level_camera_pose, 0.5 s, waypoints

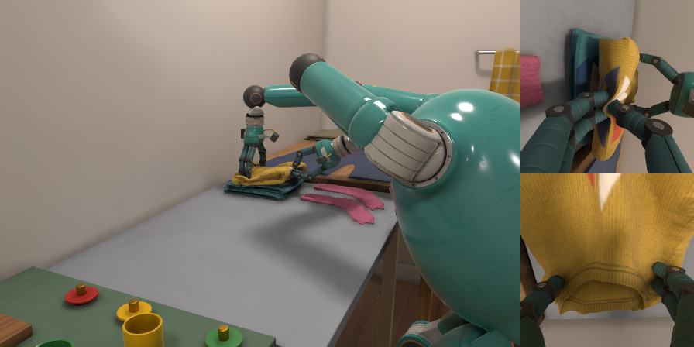R -21 367 1403, -1 100 1, -43 0 -90, 108, tips 0 -63 145, 12 62 147, -12 62 147. L 109 348 1331, -77 52 36, -47 -85 23, 0, tips 0 8 146, 12 -6 147, -12 -5 147. Base. Camera 425, 0 26 97, 100 1 0
R495592601499600501457500410108t500500500i500500500m500500500 L527587583423552536453415523000t500500500i500500500m500500500 B500500500

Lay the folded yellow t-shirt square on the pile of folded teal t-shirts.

R495592601499600501457501410108t500500501 L527588583421549537456413521000t500469480i500523487m500525485
